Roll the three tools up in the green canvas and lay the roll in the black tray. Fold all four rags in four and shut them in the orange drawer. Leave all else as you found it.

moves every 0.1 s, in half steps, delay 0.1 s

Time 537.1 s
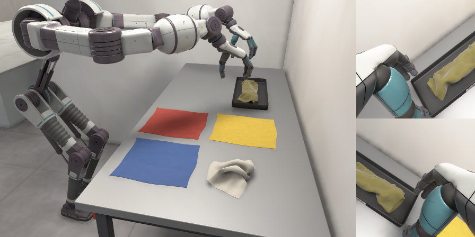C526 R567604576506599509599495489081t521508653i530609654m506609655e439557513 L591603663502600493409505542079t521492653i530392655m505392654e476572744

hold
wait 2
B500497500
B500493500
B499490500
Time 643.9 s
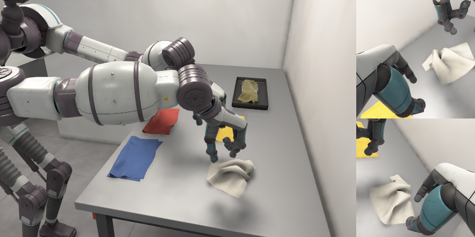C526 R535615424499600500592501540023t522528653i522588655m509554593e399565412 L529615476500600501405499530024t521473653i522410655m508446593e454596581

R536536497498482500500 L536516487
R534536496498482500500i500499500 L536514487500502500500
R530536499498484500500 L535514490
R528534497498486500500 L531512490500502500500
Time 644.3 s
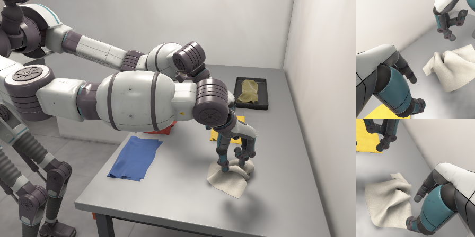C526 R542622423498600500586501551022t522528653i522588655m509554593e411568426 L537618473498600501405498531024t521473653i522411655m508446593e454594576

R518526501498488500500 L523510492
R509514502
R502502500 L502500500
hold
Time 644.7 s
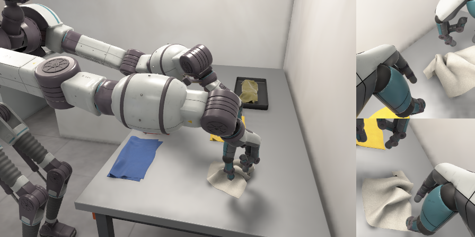C526 R545627423498600500582502557022t522528653i522587655m509554593e422568443 L541620472498600501405498532024t521473653i522411655m508446593e453592572

hold
hold
hold
R502498500
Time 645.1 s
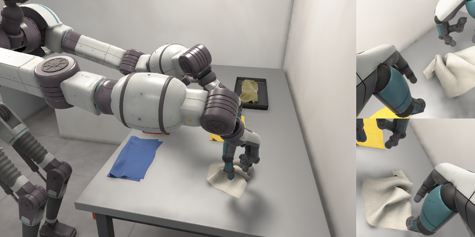C526 R545627423498600499582502557022t522528653i522587655m509554593e422567443 L541620472499600501405498532024t521473653i522411655m508446593e453592572

L498498500
hold
hold
hold
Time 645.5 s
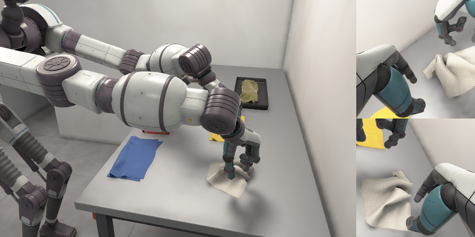C526 R545626423498600499582502557022t522528653i522587655m509554593e423567444 L541619472499600501405498532024t521473653i522411655m508446593e453592573

R498514502498496498500
R495526507497494496500
R493534505495492497500
R494532503495492495500
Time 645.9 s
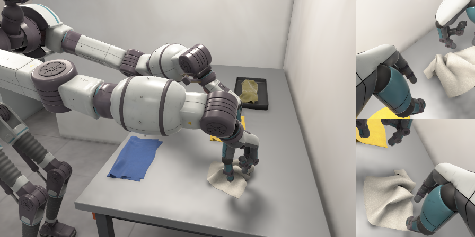C526 R545630424500600497581502559022t522528653i522587655m509554593e420569440 L541619472499600501405498532024t521473653i522411655m508446593e453592573

R497528507497492494500
R497526505497492496500
R499522504495492497500
R498518502495492497500
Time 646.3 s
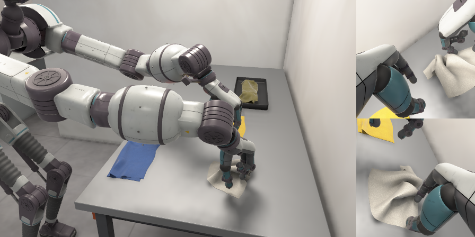C526 R544636424503600494577502564022t522528653i522587655m509554593e418574436 L541619472499600501405498532024t521473653i522411655m508446593e453592573

R498516500
R500514500500498498500
R500514502
R500512500
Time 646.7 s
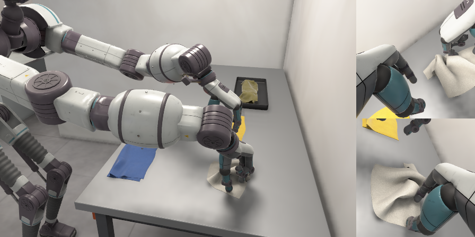C526 R544639425505600493575502566022t522528653i522587655m509554593e417576436 L541619472499600501405498532024t521473653i522411655m508446593e453592573

R500510500
R500510500
hold
Ri500501500
R500510498
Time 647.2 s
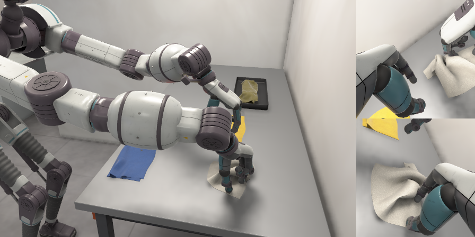C526 R544639425505600493575501566022t522528653i522587655m509554593e417577436 L540619472499600501405499532024t521473653i522411655m508446593e453592573

hold
Rt500502500i500499500
R500510500t500504500i500497500
R502510502t501512498i502489498m500500497
Rt501519495i503481495m500499496
Rt502521494i504478494m500499496
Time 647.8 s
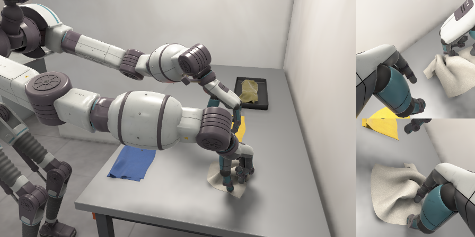C526 R544640425505600493575500566011t522536652i523581654m509554591e417577436 L540619472499600501405499532024t521473653i522411655m508446593e453592573

R502508500t501516496i502485496m500500496
Rm500500496
Rm500500496
R502504500t500508498i501493498m500500496
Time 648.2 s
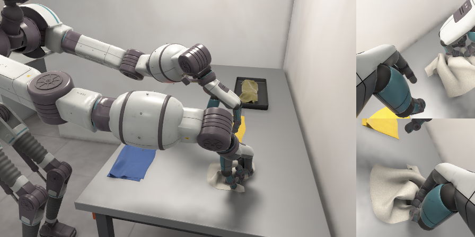C526 R545640425505600493575501566000t523548650i525568651m509554586e418577437 L540619472499600501405499532024t521473653i522411655m508446593e453592573

R504504501t500506499i501494499m500500496
Rm500500496
R502506502
R502506502t500508498i501493499m500501498
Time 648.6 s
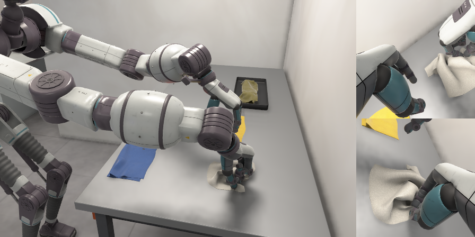C526 R545640425505600493575501566000t522548651i525567652m509554581e418576438 L541619472499600501405499532024t521473653i522411655m508446593e453592573

Rm500501498
R505506503t501512496i502490497m500502499
R505508503t501517495i502487495m500501499
R507508505t501518494i502486494
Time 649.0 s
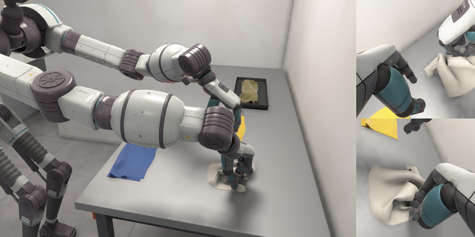C526 R545640426505600493575501566000t522547651i526566652m509555579e419576439 L540619472499600501405499532024t521473653i522411655m508446593e453592573

R505508503
Rt502518494i503485494
hold
Ri503484494
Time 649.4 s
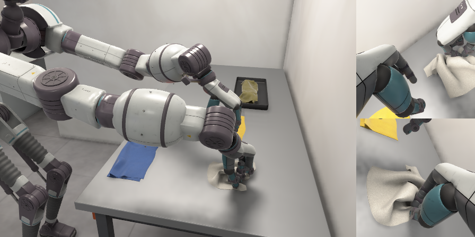C526 R546640426505600493575501566000t522549652i525567653m509556579e420576441 L540619472499600501405499532024t521473653i522411655m508446593e453592573

hold
Rt503518493i502483493
hold
Ri503483493
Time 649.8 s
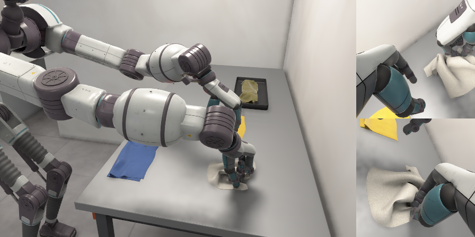C526 R546640427505600493575501566000t520549652i525566653m509556579e420576441 L541619472499600501405499532024t521473653i522411655m508446593e453592573

hold
Rt504518493
hold
hold
hold
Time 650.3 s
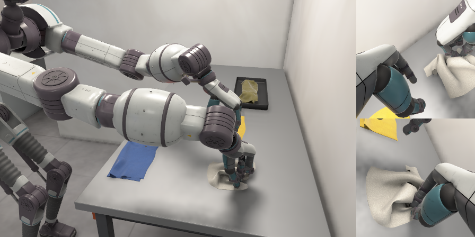C526 R546640427505600493575501566000t519550651i527566653m509556579e420575441 L540619472499600501405499532024t521473653i522411655m508446593e453592573

Ri501483493
R500506498
R500498498500502502500
R500492498t505519493
R499486496500504502500i501483492
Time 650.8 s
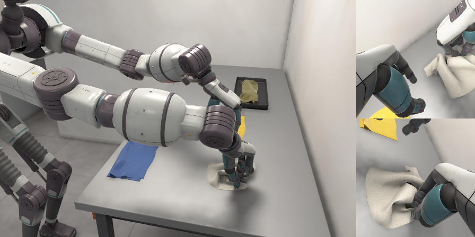C526 R546639427504600493576501565000t518550651i527565653m509556579e420575441 L541619472499600501405498532024t521473653i522411655m508446593e453592573

R499482496
R497482496500504500500
R497486496500504500500e492490479
R497488494502504502500
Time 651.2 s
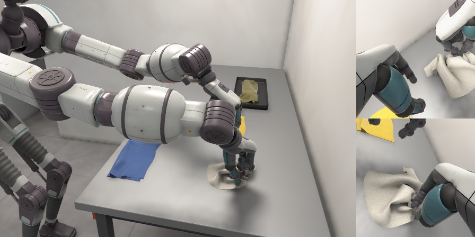C526 R546636426503600493577502563000t517550651i525566653m509556579e419574439 L541619472499600501405499532024t521473653i522411655m508446593e453592573

R499488494502508502500
R497492494502516500500
R492492491502522500500
R490492490504524499500
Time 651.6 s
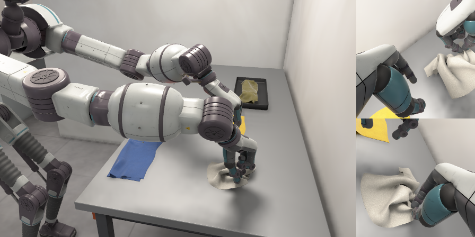C526 R545634425502600494582502557000t517550651i525566653m509556579e416573434 L541619472499600501405498532024t521473653i522411655m508446593e453592573

R490492490504524499500
R488494490504524499500
R488492488502524500500
R485492486502524500500
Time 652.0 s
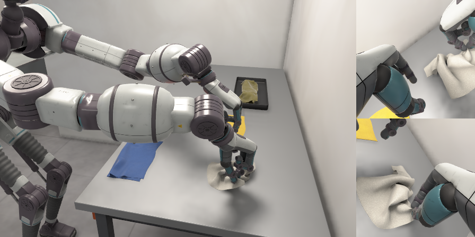C526 R543632423501600496591501541000t517550651i525566653m509556579e409573424 L541619472499600501405498532024t521473653i522411655m508446593e453592573

R483492485502524500500
R483494483504524499500e469484463
R480494481504524499500e470482467 Le505494503
R480494481502524500500
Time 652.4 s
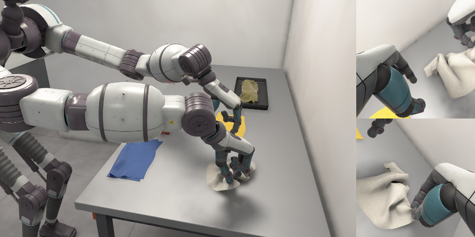C526 R540631419501600497597500525000t517550651i525566653m509556579e403571416 L541619472499600501405498532024t521473653i522411655m508446593e453592573

R478494480502526500500
R476496478502526502500
R475498476502524502500
R475496476502524502500
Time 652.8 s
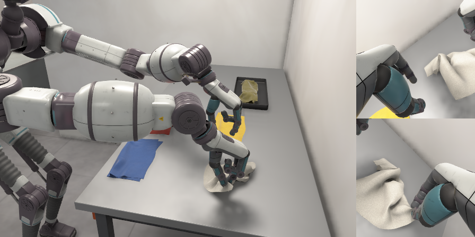C526 R535629415500600498600500507000t518550651i525566653m509556579e396568409 L541619472499600501405498532024t521473653i522411655m508446593e454591573

R473498476502524500500
R473498474502524500500
R478500480502518502500
R490498490500510502500
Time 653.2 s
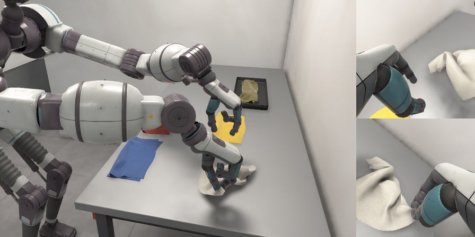C526 R530629410500600500599500489000t518550651i525566653m509556579e390567404 L541619472499600501405498532024t521473653i522411655m508446593e454591573

hold
R500502502500500500500
hold
hold
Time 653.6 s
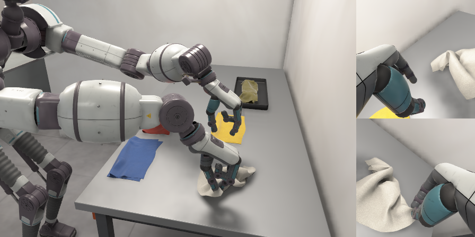C526 R529629409500600500599500487000t518550651i525566653m509556579e389566403 L541619472499600501405498532024t521473653i522411655m508446593e454591573

hold
hold
R498500498
hold
hold
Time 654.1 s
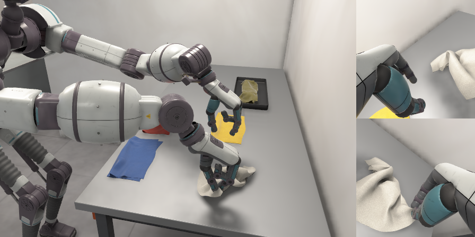C526 R529629409500600500599500487000t518550651i525566653m509556579e389566403 L541619472499600501405498532024t521473653i522411655m508446593e454591573

hold
R500500500500494500500 L492506479500502500500
R500500500500486500500 L484512458500504500500
R502500500500482500500 L478516447500504500500
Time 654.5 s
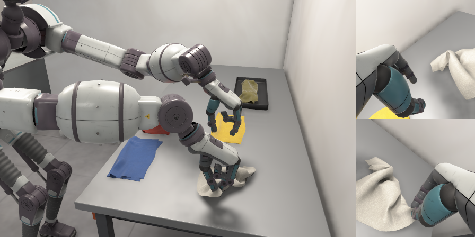C526 R528629409500600500599500489000t518550651i525566653m509556579e389566403 L540620471499600500405498532024t521473653i522411655m508446593e454591572

R500500498500482500500 L481516451500504500500
R500498500500484500500 L482516455500504500500
R500498500500484500500e500500502 L483518460500504500500
R500498502500482500500 L483518462500504500500e496490480
